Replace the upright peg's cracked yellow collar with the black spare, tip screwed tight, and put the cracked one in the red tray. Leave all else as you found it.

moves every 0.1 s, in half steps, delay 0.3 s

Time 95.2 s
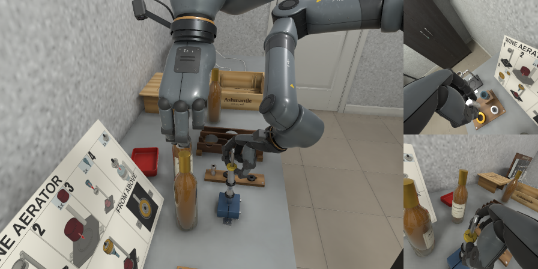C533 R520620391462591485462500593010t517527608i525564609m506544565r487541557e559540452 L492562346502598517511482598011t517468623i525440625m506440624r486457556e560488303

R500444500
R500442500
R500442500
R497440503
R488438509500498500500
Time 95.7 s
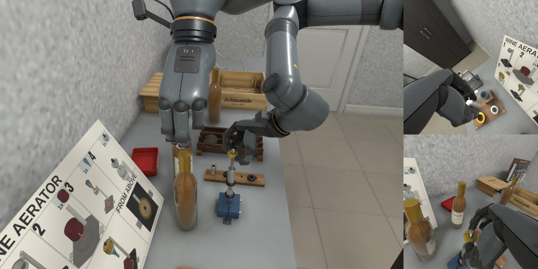C533 R520608391462591485462500593011t517527608i525564609m506545564r487542557e559534455 L492562346502598517511482598011t516468623i525440625m506440624r486457556e560488303

R475436518498496501500
R453442530497492503500
R434454546496488506500
R418464556496484506500
R413472560496484506500
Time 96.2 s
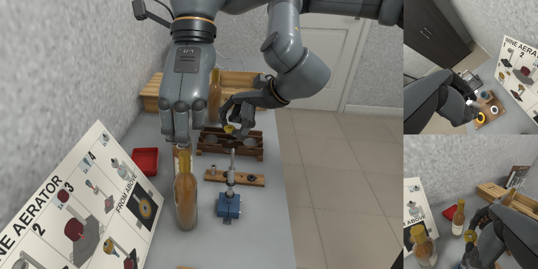C533 R515591394462591483460500592011t517527608i525564609m506545564r487542557e562525459 L492562345502598517511482598011t516468623i525440625m506440624r486457556e560488303

R411480560495484508500
R411488558495484508500
R409496559495484508500
R409504561495484508500
R411518560495484508500
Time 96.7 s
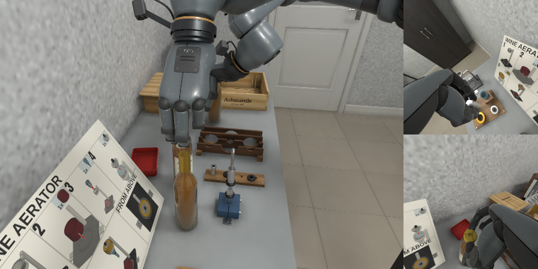C533 R492583409460588474447501585011t517527608i525564609m506545564r487542557e571518470 L492562346502598517511482598011t516468623i525440625m506440624r486457556e560488303

R412530558495482508500
R418546556495482508500
R425560551495484508500
R430570547496484506500
R433578544496484506500
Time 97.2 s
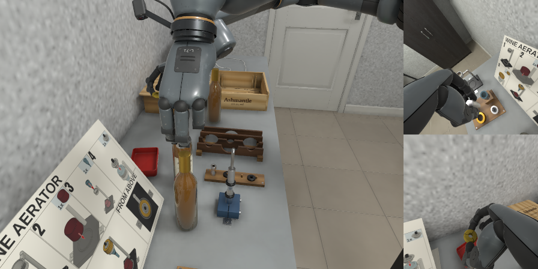C533 R467586424459583463434501575011t517527608i525564609m506545564r487542557e574521473 L492562346502598517511482598011t516468623i525440625m506440624r486457556e560488303

R443580536495486508500
R456580527496490506500
R475570518
R490552508499500503500
R498530501499500503500
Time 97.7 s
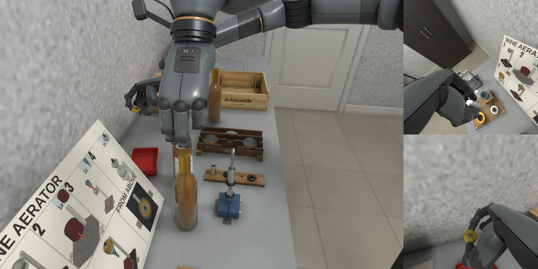C533 R450605436461579453424500564011t517527608i525564609m506545564r487542557e567534466 L492562346502598517511482598011t516468623i525440625m506440624r486457556e560488303

R501512497
R502504499
hold
hold
hold
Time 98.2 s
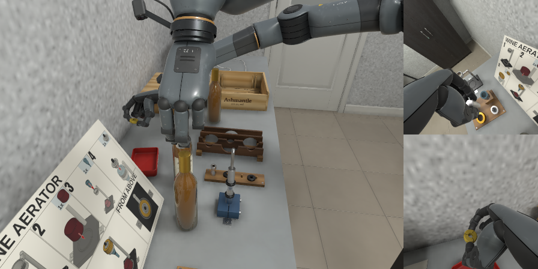C533 R447615438461579452423500563011t517527608i525564609m506545564r487542557e565544460 L492562346502598517511482598011t516468623i525440625m506440624r486457556e560488303

hold
R500508500e497506499 L502506499e500508500
R500522500e497518499 L500520500e500522500
R499534498e500534500 L500534500e500536500
R500546500e500544500 L500546500e500544500
R500556500e501552496 L500556500e498548501
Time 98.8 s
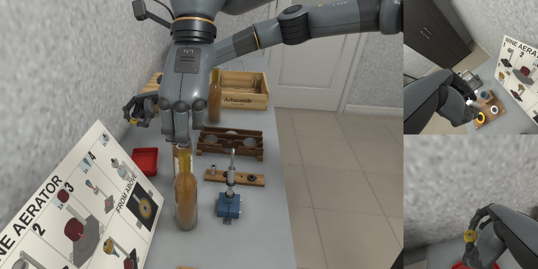C533 R447616438461579452423500563011t517527608i525564609m506545564r487542557e565545460 L492563346502598517511482598011t516468623i525440625m506440624r486457556e560488303

R500550500e501550496 L500552500e498546501
R500542500e500542500 L500542500e500542500
R501540502e500542500 L500538500e500542500
R500540500e500542500 L502540499e500542500
R500540500e500542500 L502540499e500542500
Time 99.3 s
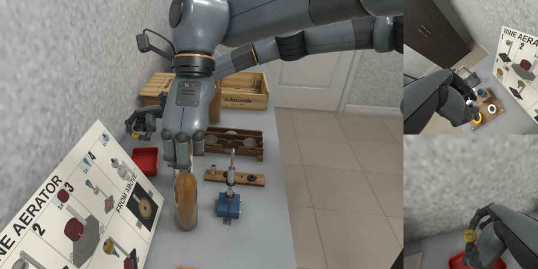C533 R447629437461579452423500563011t517527608i525564609m506545564r487542557e565557459 L492576346502598517511483598011t516468623i525440625m506440624r486457556e559500303

R500540500e500542500 L500542500e500542500
R500540500e501540502 L500538500e500540500
R502532499e501536504 L500532500e502538499
R500520500e502524506 L500520500e502528499
Lt502489497i500508498
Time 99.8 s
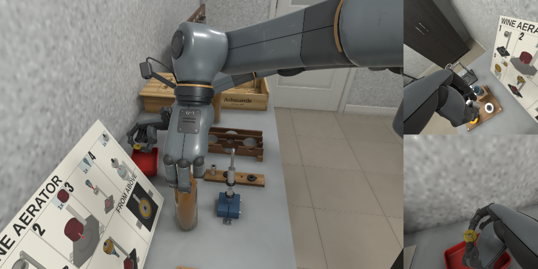C533 R447640438461579452423500563011t517527608i525564609m506545564r487542557e565569459 L492587346502598517511482598011t516468623i525440625m506440624r486457556e560512303

hold
R502498499
hold
hold
R500502500
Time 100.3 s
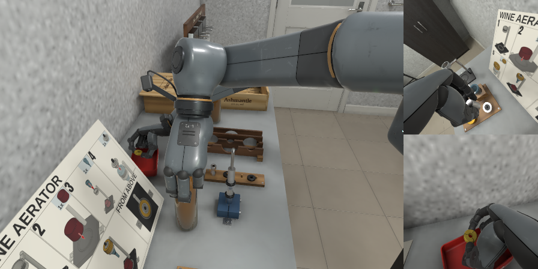C533 R447645438461579452423500564011t517527608i525564609m506545564r487542557e565574460 L492592346502598517511482598011t516468623i525440625m506440624r486457556e560517303

R502506499t502505498r500501500
R502510499
R502512499
R502512499
R501512502
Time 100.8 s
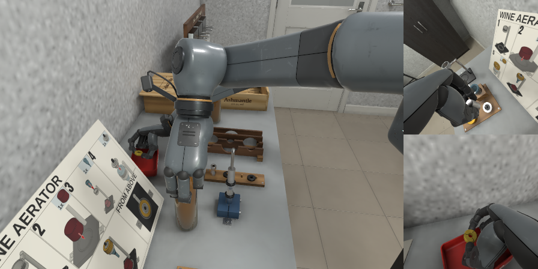C533 R447646438461579452423500563011t517527608i525564609m506545564r486543557e565574460 L492592346502598517511482598011t516468623i525440625m506440624r486457556e560518303

R500510500
R500510500
R500510500
R500512500
R502512499
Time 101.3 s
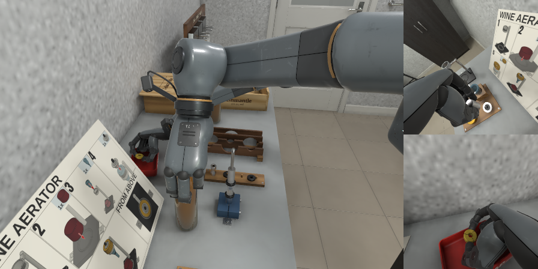C533 R447649438461579452423500563011t518527608i525564609m506545564r486543557e565577459 L492592346502598517511482598011t516468623i525440625m506440624r486457556e560518303

R503512501
R500500500
hold
hold
hold
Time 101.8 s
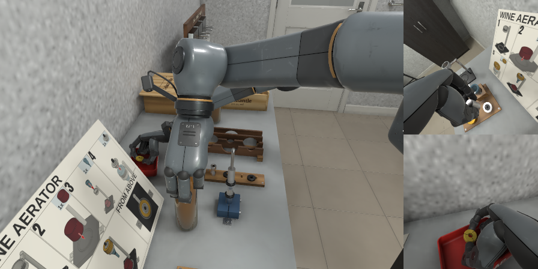C533 R448651438460578452423500563011t518527608i525563609m506545564r486543557e565579457 L492592346502598517511482598011t516468623i525440625m506440624r486457556e560518303

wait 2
Rt501504498
Rt501502499i500497499
Rt500499500i500501500
hold
Rt500498500i500501500
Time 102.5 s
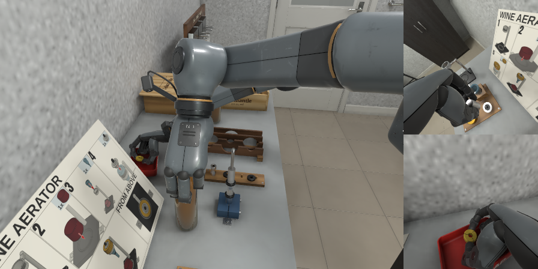C533 R447651438461579452423500563011t518527608i525564609m506545564r486543557e565579457 L492592346502598517511482598011t516468623i525440625m506440624r486457556e560518303

Rt500497500i500502500
Rt500495501i500504500
Rt500496500
Rt500499500
hold
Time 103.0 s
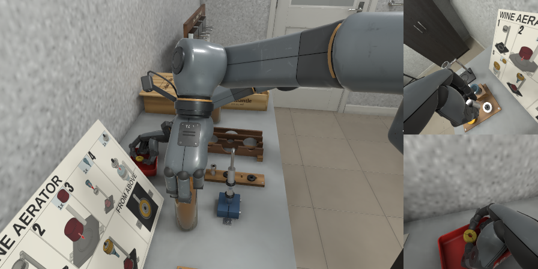C533 R447651438461579452423500563014t518524608i526566609m506545564r486543557e565579457 L492592346502598517511482598011t516468623i525440625m506440624r486457556e560518303

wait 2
R500498500 L500498500
R500488500e500488500 L500490500e500490500
R500474500i500501500m500499504r500499504e500474500 L500476500e500476500
R502462499m500500506r500499505e501462502 L502462499e500462500
R504452499m500500506r500499505e501454504 L502450499e502456499
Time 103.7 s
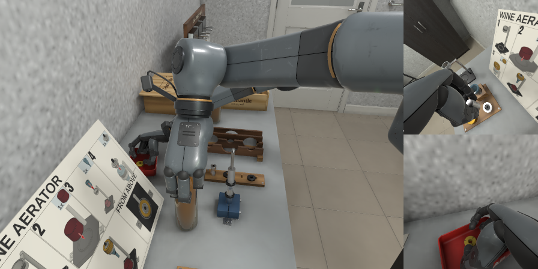C533 R447651438461579452423500563019t518522608i526569609m506545564r486543557e565579457 L492592346502598517511482598011t516468623i525440625m506440624r486457556e560518303

R502446499m500500506r500499505e500448506 L502446499e502454499
R500452500m500499505r500499504e499454504 L502454499e502458499
R500464500m500499504r500499504e500464500 L500464500e500464500
R500464500e500464500 L498466501e498464501
R500462500e499462498 L500464500e498462501
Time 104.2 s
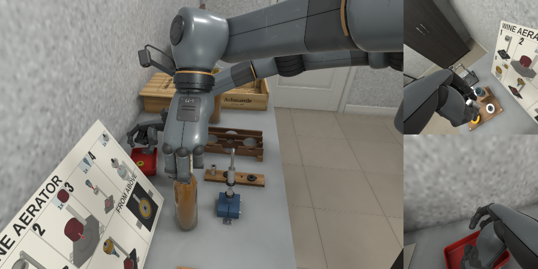C533 R448639438461579452423500564019t518522608i526570609m506544572r487541564e565568458 L492579346502598517511482598011t516468623i525440625m506440624r486457556e560508303

R500460500e499462498 L502460499e500460500
R502462499e500462500 L502460499e500460500
R502460499e500462500 L500460500e500462500
R500462500e499462498 L500462500e500462500
R500472500e500470494 L500472500e498464501
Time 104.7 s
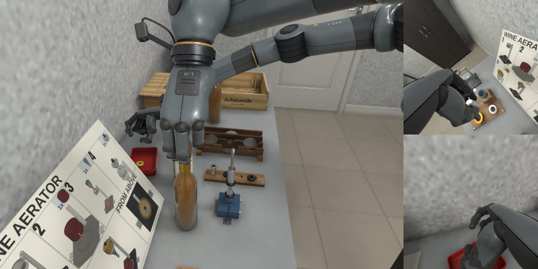C533 R447628438461579452423500564019t518522608i526570609m506544575r487541567e565557458 L492569346502598517511482598011t516468623i525440625m506440624r486457556e560497303

R500486500e500484494 L500486500e498478501
hold
hold
hold
hold
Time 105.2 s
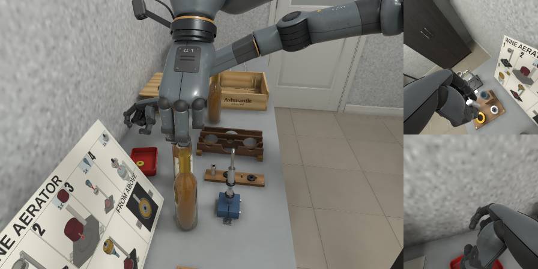C533 R448621438461579452423500563019t518522608i526570609m506544575r487541567e565548457 L492562346502598517511482598011t516468623i525440625m506440624r486457556e560487303

R505486496500502500500i500501500
R513470495501504497500t499497500i500504500
R523446494502508495500
R533426492504514492500
R540408492504518492500
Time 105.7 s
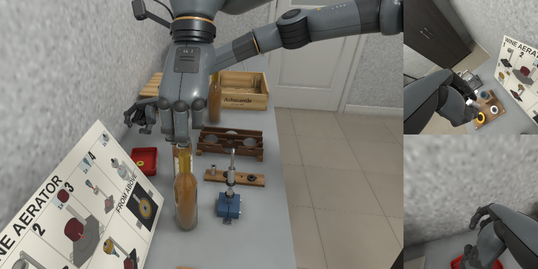C533 R448619437460579453423500564019t518522608i526571609m506544575r487541567e565547458 L492562346502598517511482598011t516468623i525440625m506440624r486457556e560488303

R545404490505518492500
R559410487505518490500
R573424484504520488500
R586450479505520490500
R600474476505518490500
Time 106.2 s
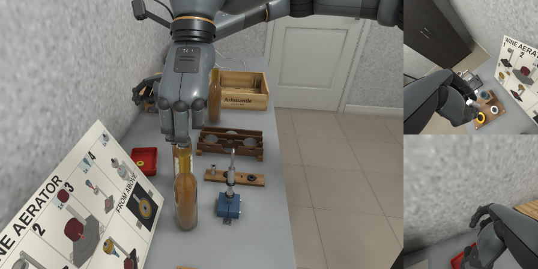C533 R458598436459583462434502575023t517519608i526574609m506544575r487541567e569527468 L492562346502598517511482598011t516468623i525440625m506440624r486457556e560488303

R606494476504518488500
R604506477504518488500
R601526478504518488500
R595544480504520488500
R587564481505520490500
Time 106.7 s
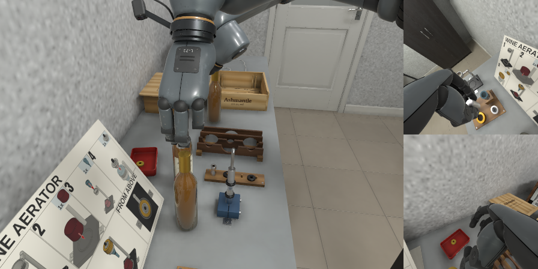C533 R484589431460587473449504586023t517519608i526574609m506544575r487541567e579517476 L492562346502598517511482598011t516468623i525440625m506440624r486457556e560488303

R578576480505518490500
R572580482504518488500
R570580483505518490500
R571580485505518490500
R571580485505518490500
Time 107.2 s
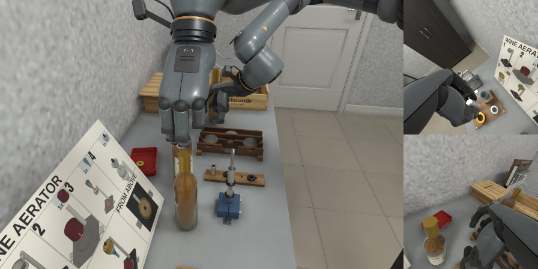C533 R508604426463592483466504594023t517519608i526574609m506544575r487541567e579520477 L492562346502598517511482598011t516468623i525440625m506440624r486457556e560488303

R569580485504518492500
R571580485504518492500
R568580483503518490500
R563578485503516490500
R548574491504512494500
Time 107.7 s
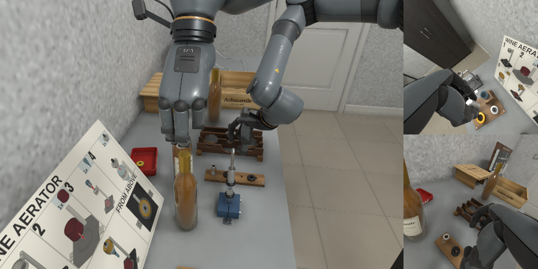C533 R527626423469595493483502599023t517519608i526574609m506544575r487541567e573534471 L492562346502598517511482598011t516468623i525440625m506440624r486457556e560488303

R530566493503508497500
R516550496
R506532498
R502516499
R500504500
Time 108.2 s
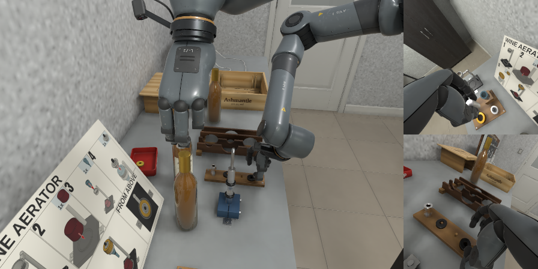C533 R541646420474596499495499600023t517519608i526574609m506544575r487541567e570550464 L492562346502598517511482598011t516468623i525440625m506440624r486457556e560488303

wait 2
R500500500
R500504500
R500508500
R499510498
R500512500
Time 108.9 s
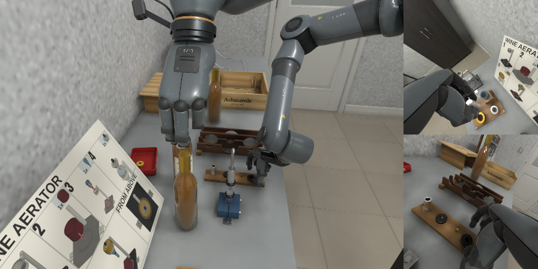C533 R541650420474596499495500600023t517519608i526574609m506544575r487541567e570552462 L492562346502598517511482598011t516468623i525440625m506440624r486457556e560488303

R500512500
R500510500
R500510500
R500498500t501500500
hold
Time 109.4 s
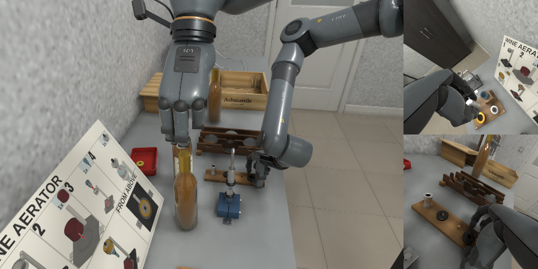C533 R541653420474597499495500600023t517519608i526574609m506544575r487541567e570554461 L492562346502598517511482598011t516468623i525440625m506440624r486457556e560488303

hold
hold
hold
hold
R500500500t500503500i500496500
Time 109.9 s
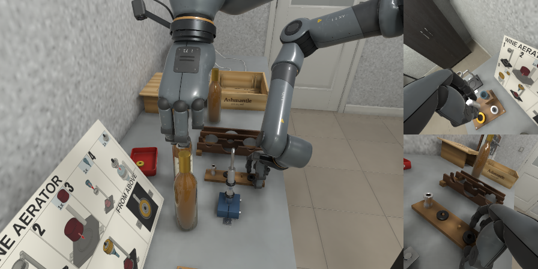C533 R541653420474597499495500600023t518519608i526574609m506544575r487541567e570554461 L492562346502598517511482598011t516468623i525440625m506440624r486457556e560488303

Rt500505500i500495500
Ri500495500
Ri500495500
Ri500495500
Rt499502500i499495500
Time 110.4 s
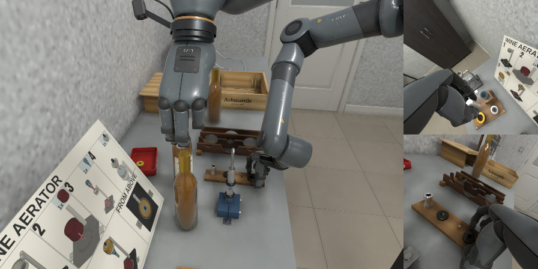C533 R541653420474596499495500600018t518522608i526570609m506544575r487541567e570554461 L492562346502598517511482598011t516468623i525440625m506440624r486457556e560488303

Rt499503500i499495500
Rt500503500i500495500
Rt501500499i500498499
R500502500t501502498i500497497m500500498r500500498
Rt501505498i500495497m500500497r500500497
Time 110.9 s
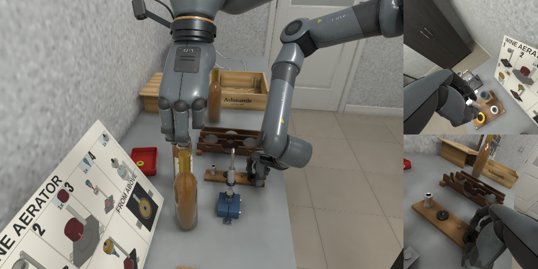C533 R541653420474596499495500600012t517525608i525564610m506544575r487541567e570554461 L492562346502598517511482598011t516468623i525440625m506440624r486457556e560488303

Rm500500497
Rt500506499i499494498m500500497r500500497
Rm500500497r500500497
R501502502m500500497
Rm500500497r500500497
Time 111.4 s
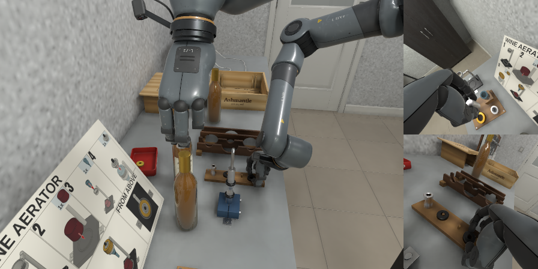C533 R541653420474596499495500600010t517526607i525563609m506544572r487541564e570554461 L492562346502598517511482598011t516468623i525440625m506440624r486457556e560488303

hold
R500502500m500500497r500501497 Li499509497m500501500
hold
hold
R500490500t502504498m500501498r500501498
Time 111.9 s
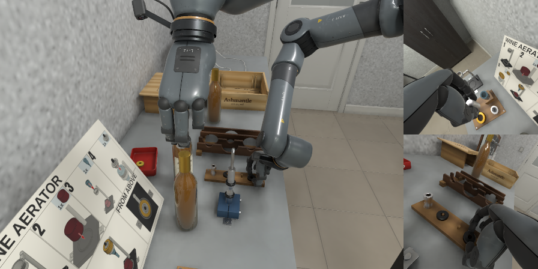C533 R541653420474596499495500600010t517527608i525563609m506544567r487541559e570554461 L492562346502598517511482598011t516468623i525440625m506440624r486457556e560488303

R500476500
R499460498
R499446496
R495434491500496500500
R491428486500492500500
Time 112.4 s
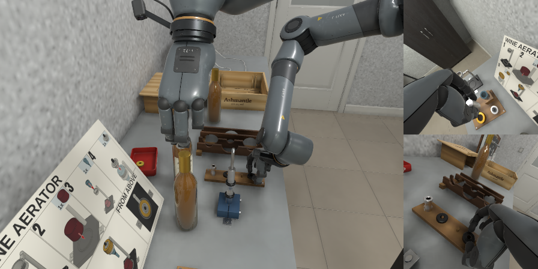C533 R541649420474597499495500600010t517527608i525563610m506545564r486542556e570553462 L492562346502598517511482598011t516468623i525440625m506440624r486457556e560488303

R483422476500488500500
R475418467500484500500
R471414462502482499500
R472412459502480499500
R470412458500478500500
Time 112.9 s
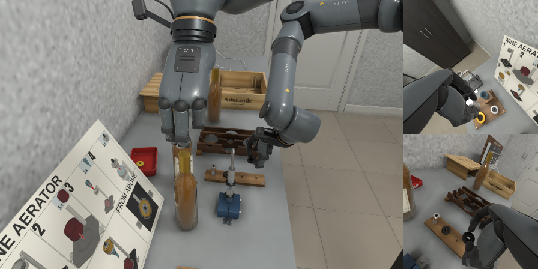C533 R537629415474596497487500599010t517527608i525564610m506545564r486542556e569543465 L492562346502598517511482598011t516468623i525440625m506440624r486457556e560488303

R469414456500478500500
R468416454500478500500
R464424449500478500500
R460452444500480500500
R460484444500484500500
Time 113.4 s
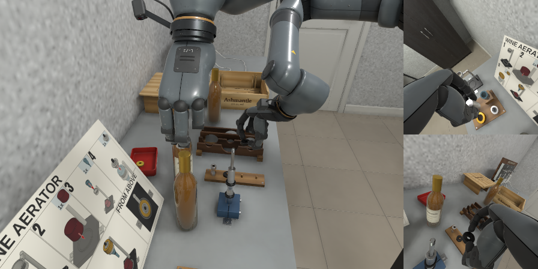C533 R529605404475597492468499595010t517527608i525564610m506545564r486542556e565530464 L492562346502598517511482598011t516468623i525440625m506440625r486457556e560488303

R474508463500490500500
R490520484
R499514498
R501506504498500501500
hold
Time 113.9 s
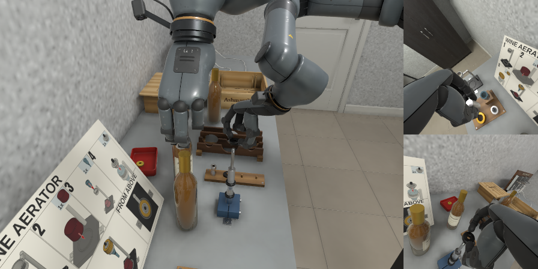C533 R520598391477597489455499589010t517527608i525564610m506545564r486542556e559526456 L492562345502598517511482598011t516468623i525440625m506440625r486457556e560488303

R502500499
hold
hold
hold
R500498500
